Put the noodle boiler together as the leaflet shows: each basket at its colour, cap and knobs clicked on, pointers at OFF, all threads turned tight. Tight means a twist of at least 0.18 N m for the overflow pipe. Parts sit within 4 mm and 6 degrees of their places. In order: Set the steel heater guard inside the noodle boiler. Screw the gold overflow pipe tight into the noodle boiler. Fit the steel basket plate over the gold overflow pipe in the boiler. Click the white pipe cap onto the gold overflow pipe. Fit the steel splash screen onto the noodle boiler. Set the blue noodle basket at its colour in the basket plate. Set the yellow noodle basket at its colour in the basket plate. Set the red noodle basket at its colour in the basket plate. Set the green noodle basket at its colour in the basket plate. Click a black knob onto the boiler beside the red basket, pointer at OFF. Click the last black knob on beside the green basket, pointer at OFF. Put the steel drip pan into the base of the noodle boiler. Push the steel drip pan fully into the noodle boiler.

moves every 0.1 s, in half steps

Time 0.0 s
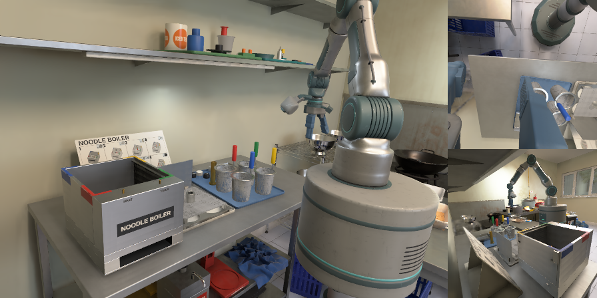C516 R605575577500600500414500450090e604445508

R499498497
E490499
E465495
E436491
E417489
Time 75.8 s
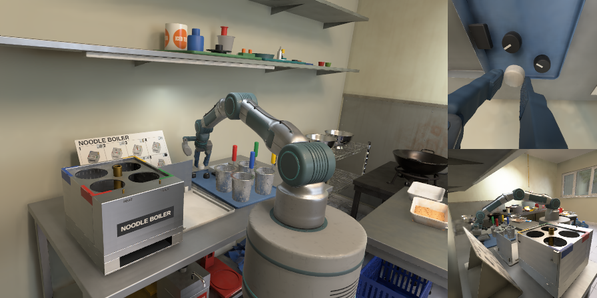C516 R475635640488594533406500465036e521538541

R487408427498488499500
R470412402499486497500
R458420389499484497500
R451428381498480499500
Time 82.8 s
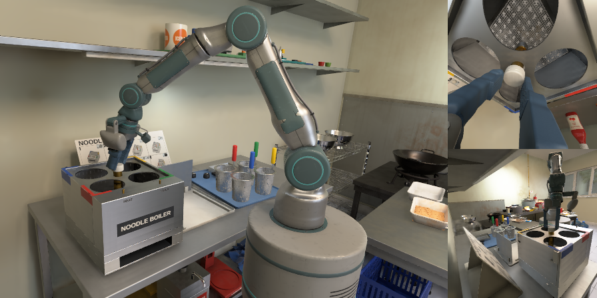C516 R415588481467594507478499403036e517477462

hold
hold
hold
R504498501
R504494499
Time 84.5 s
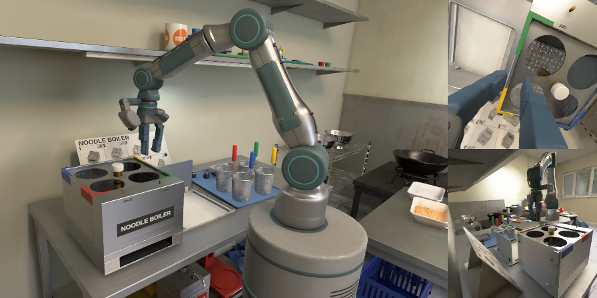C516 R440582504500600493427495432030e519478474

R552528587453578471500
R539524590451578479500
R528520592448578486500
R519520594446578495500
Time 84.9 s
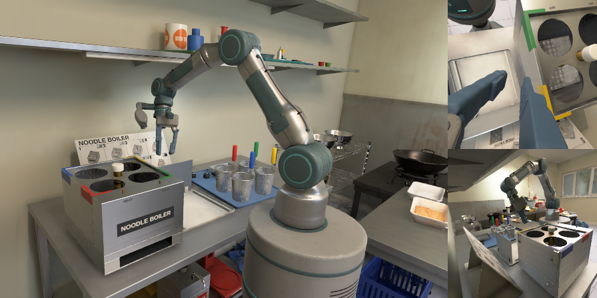C516 R448588523501590457401494484030e514489495

R514520599446578503500
R510522603447576510500
R506524608451574515500
R504528607459566520500
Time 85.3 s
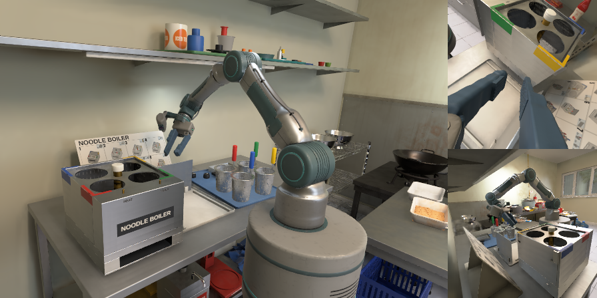C516 R450592544467568434409495541030e519503518

R502532598469556521500
R502534580479544518500
R502538560486532512500
R500534539492520510500
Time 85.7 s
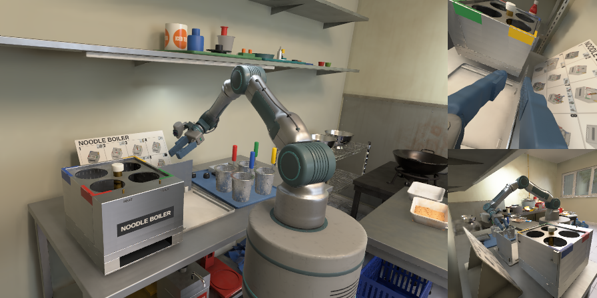C516 R450600562439550439428495569030e526514531

R499526524494512506500
R500512510498506504500
R501504502
hold
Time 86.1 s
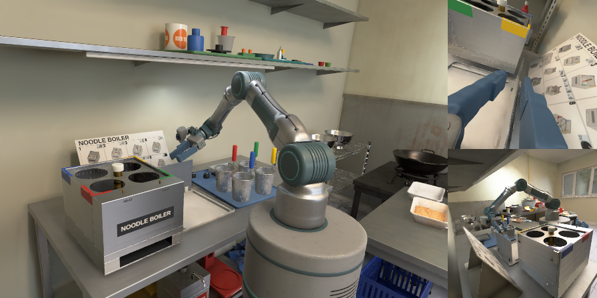C516 R450603566434547441432495573030e527518534

hold
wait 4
R498498497
hold
hold
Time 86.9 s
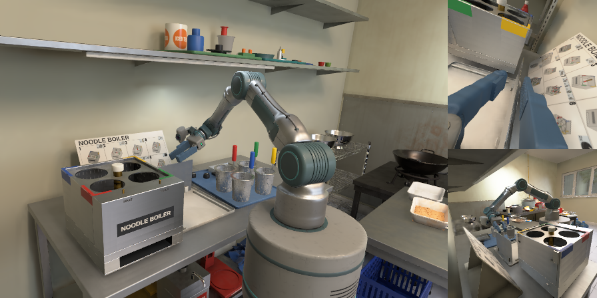C516 R450604566434547441432495573030e526518534

R501496497
hold
R501498497
R499508496499500498500
R498518494498500497500
R498528494
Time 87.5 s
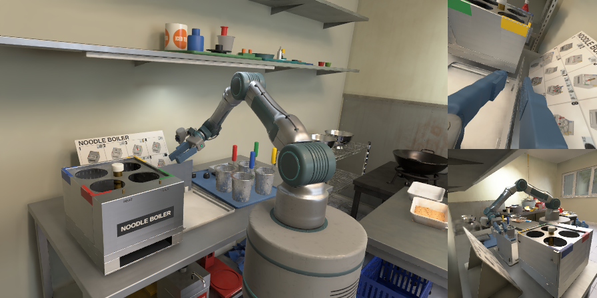C516 R449605565434547441432496573030e526519534

R499534496
R500538497
R500538497
R500530497
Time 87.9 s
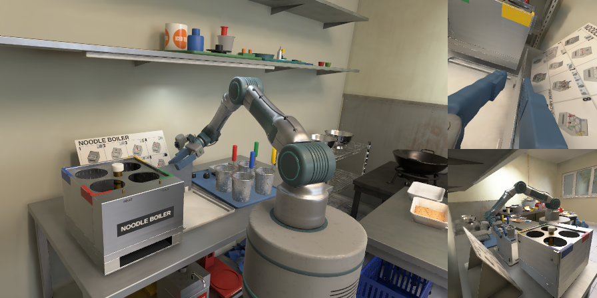C516 R449614565435547441432497573030e524524536

R500518497
R502514496
R500512497
hold
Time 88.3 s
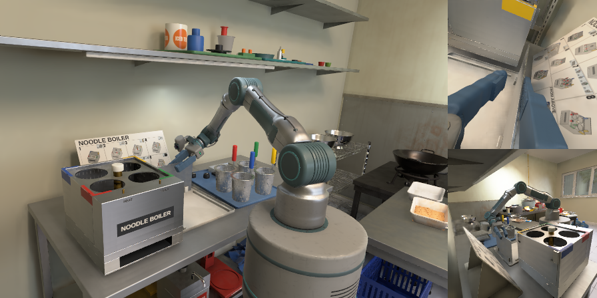C516 R449615565436550442432496573030e524524536

hold
hold
R501508492489498506500
R503508490488498507500
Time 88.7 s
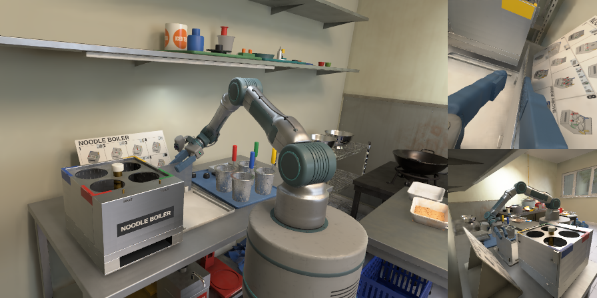C516 R449615565436551442431497573030e524524536

R504512489486498509500
R502514487486498512470
hold
hold
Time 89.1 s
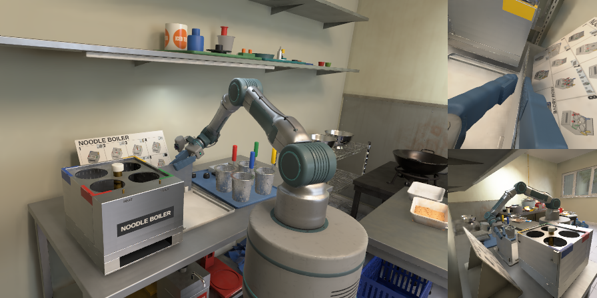C516 R450615565436550441431497572003e524524536

hold
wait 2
R502512490
R502502490
R501488492
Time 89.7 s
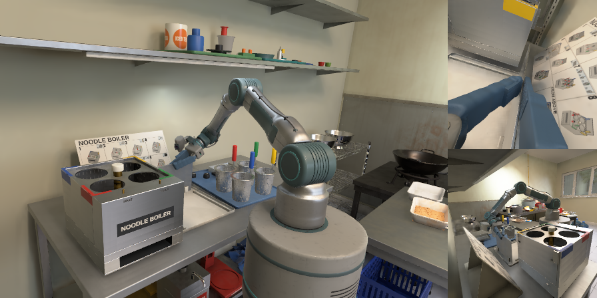C516 R450615565436549441431497572003e524524536

R500458490
R493430488488500507500
R477412491
R457408487
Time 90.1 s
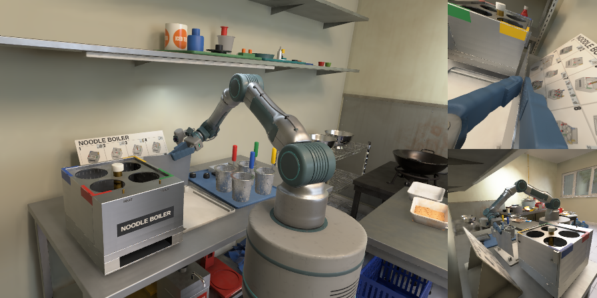C516 R446602563434544438431499572003e525520534

R440412479499500501500
R432416467
R429420457
R432424449499500501500
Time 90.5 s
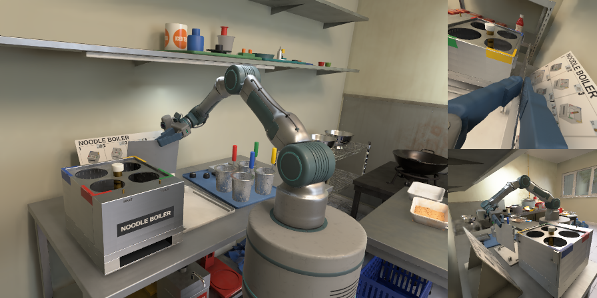C516 R432585556435543438431499572003e520512527

R435426443497500503500
R436428439
R436430437497500503500
R438430435
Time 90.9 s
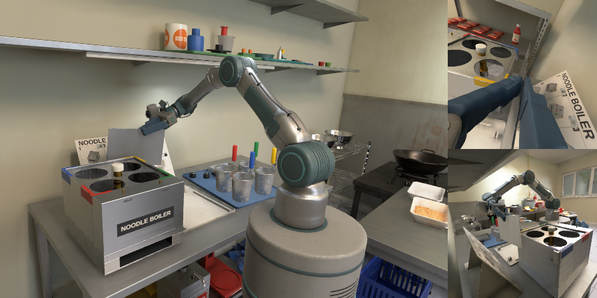C516 R418571544434541437431500572003e515505518

R438432435497500503500
R439432431497502503500
R442436428
R445440425
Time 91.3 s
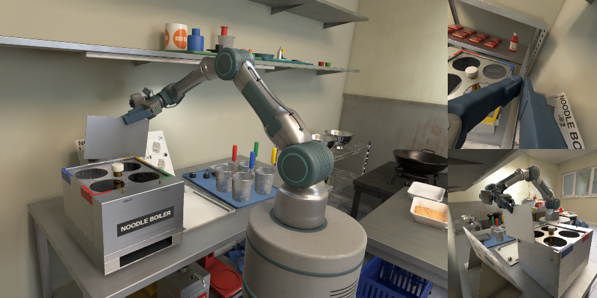C516 R405559529433540437431500573002e511499508

R451450421499500501500
R458460419497500503500
R468476426
R480486440
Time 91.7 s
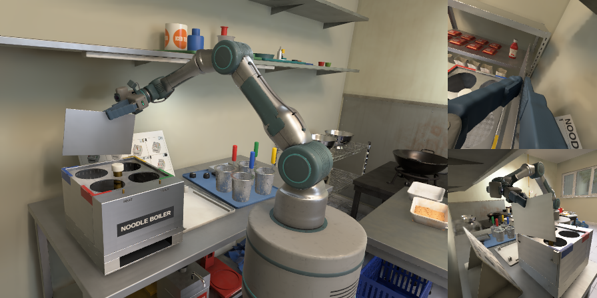C516 R396552514433539437431500573002e509495499

R489492459
R496494475
R501496487
hold
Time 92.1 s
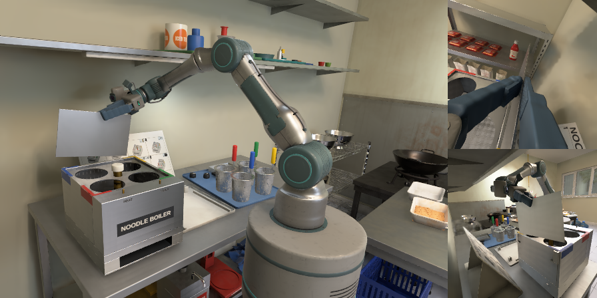C516 R394552509433539437431500573002e509493496

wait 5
R506496500
hold
hold
hold
R500506500501500499500
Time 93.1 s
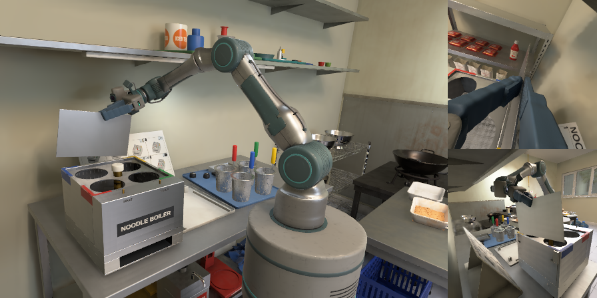C516 R394552509433539437431500573002e509493496

R497516497503498497500
R496522496503498497500
R498518496503500497500
R510508498501500499500
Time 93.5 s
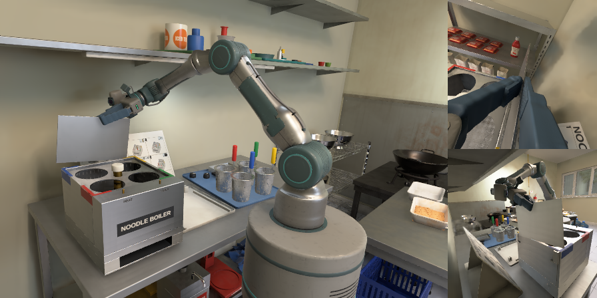C516 R393557509435542437431501572002e507495496

R520498502
R525494512
R527496518
R524500516
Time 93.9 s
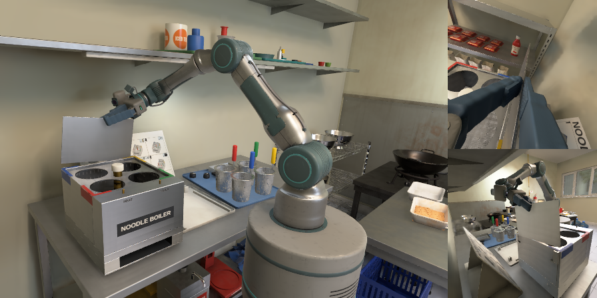C516 R397557511434542437431500572002e509494497

R517506509
R508512500
R504520499
R500520497500500494500
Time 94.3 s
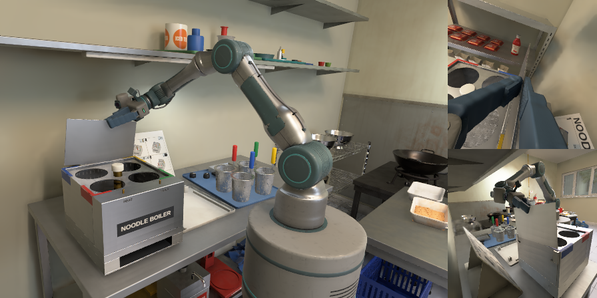C516 R398560512434541437431500572002e509494498

R499516496
R501506496501500496500
R503500497
hold
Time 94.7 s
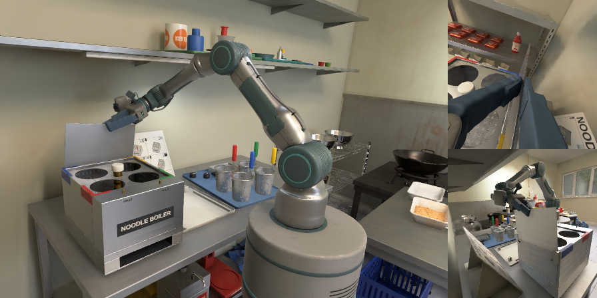C516 R397563512435543438431500572002e508495498

hold
hold
R501506496501500496500
R497516494504500493500
R496524493505500491500
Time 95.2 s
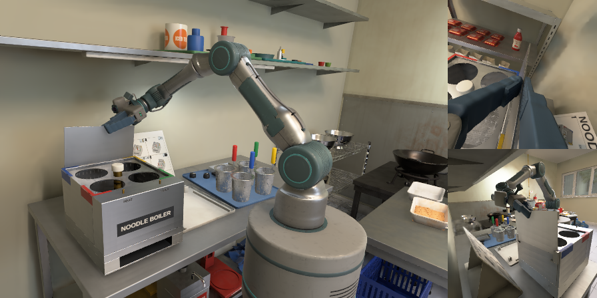C516 R396566511436547439431501572002e507495498

R497522494505500494500
R498516496
R501508499
R503506500
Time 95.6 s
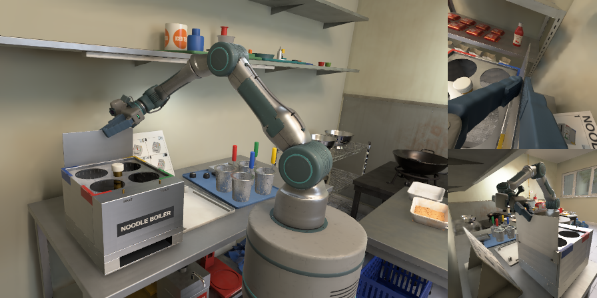C516 R395568510438550440431500572002e505496497

hold
hold
hold
R504504501496500502522
hold
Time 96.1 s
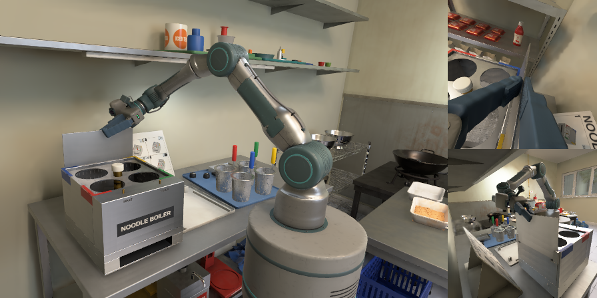C516 R395569510438551440431501572002e505497497

hold
hold
hold
hold
R503498503
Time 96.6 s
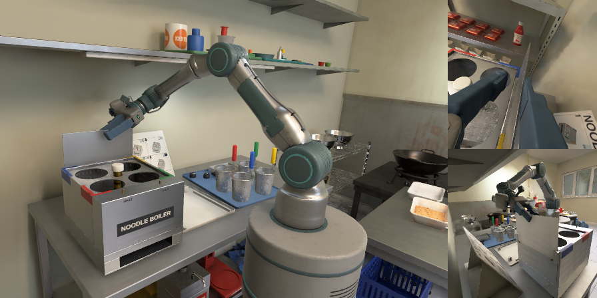C516 R395569510438551440431501572028e505497497

R500494506
R500476506
R501452501
R505438497
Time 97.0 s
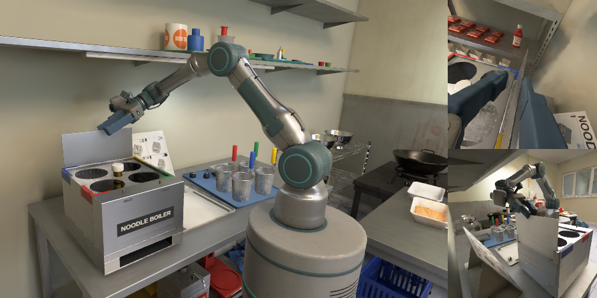C516 R395563511438550440431502572028e506496497

R512442495502500501500
R529462494503502500518
R552484488504502496500
R580506490508506491500
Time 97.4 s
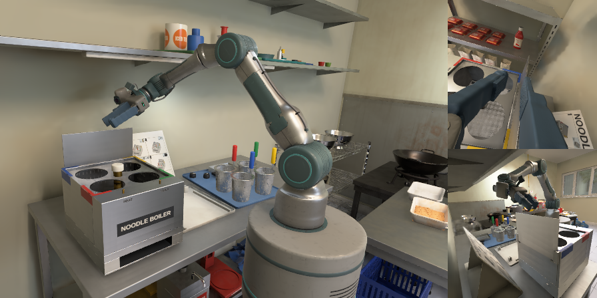C516 R402557509438552442432501573034e511490494

R606526499513508485500
R624536516517510480500
R630538539519514474500
R632534557523516469500
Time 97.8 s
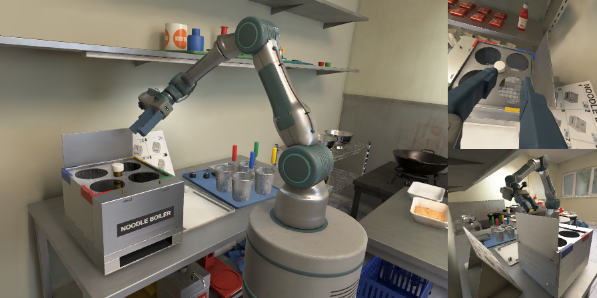C516 R427565514441567455440501580046e526479488

R630528568525516464500
R629522574525518462500
R627518580524520458500
R629514584526522455500
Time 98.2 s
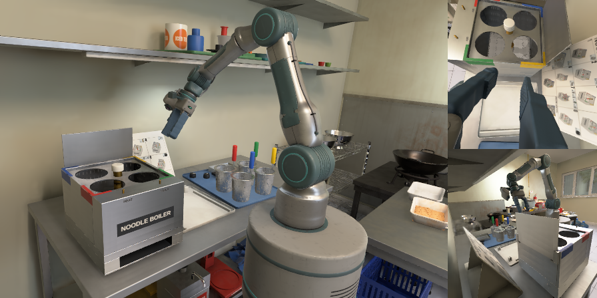C516 R453570530457587474451502587046e537473483

R628512587525522452500
R628510583523522451500
R630510582521522452500
R632510578519522451500
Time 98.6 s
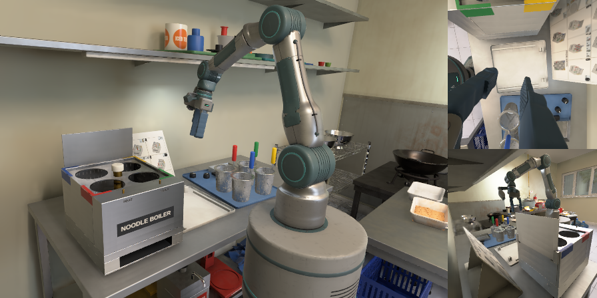C516 R480572546485599493466502594046e543471482

R633510577517522451500
R633512574517520451500
R635512573514520454500
R634512574511518455500
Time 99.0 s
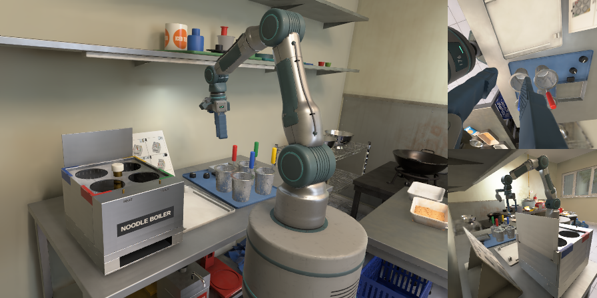C516 R507575561516599501481502598046e543472486

R631512576509516459500
R620516574507514465500
R607522566505512470500
R588530552505510476500
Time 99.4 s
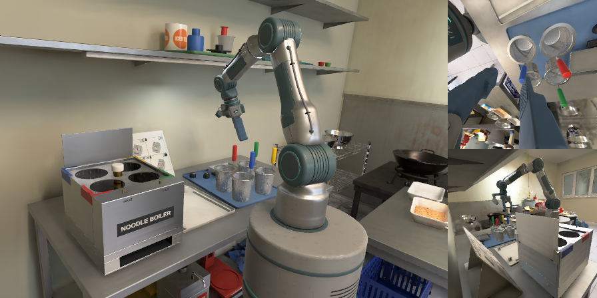C516 R530580576538593502490502599046e543476497

R568536536504506482500
R548532523503504488500
R529522513503502492500
R514512505
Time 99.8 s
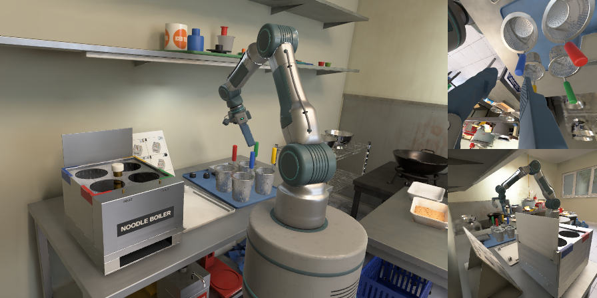C516 R539586580544590502493501600046e543480503

R506504500
hold
hold
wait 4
R498498498
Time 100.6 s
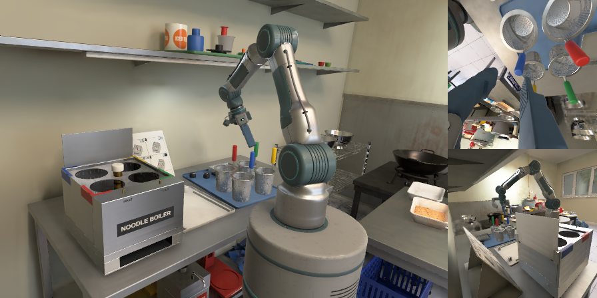C516 R540586580544590502493501600046e543480503

R496498498
hold
hold
hold
R504508498500500498500
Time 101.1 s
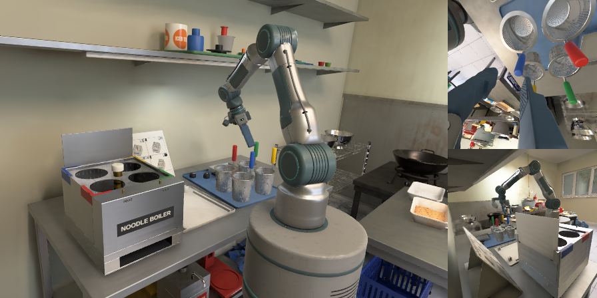C516 R539587580545590502493501600046e543480504

R506518498
R510534499
R514546501502498498500
R516548501
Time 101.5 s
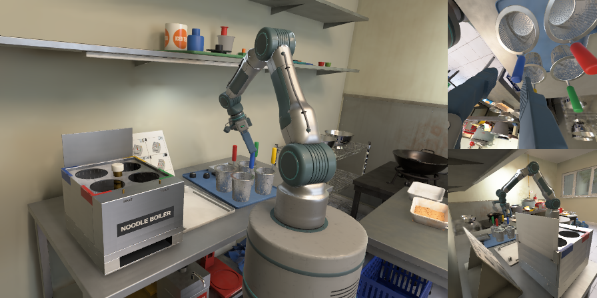C516 R541595581546589503492501600046e542482507

R512540499
R510536499
R508534499
R506526499
